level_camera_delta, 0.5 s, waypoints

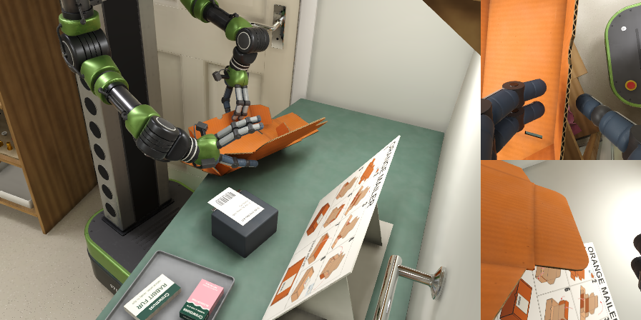R 48 718 960, 97 -3 22, 2 -98 -21, 126, tips 0 -75 146, 12 74 147, -12 74 147. L -3 850 1285, -6 87 -50, -55 39 74, 28, tips 0 23 146, 12 -22 146, -12 -22 146. Base. Camera 908, 1 62 78, 100 -2 0

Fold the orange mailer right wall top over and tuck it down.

R500500500i500500500m500500500 L500501500500500500489t500492500i500506500m500505500 B500500500
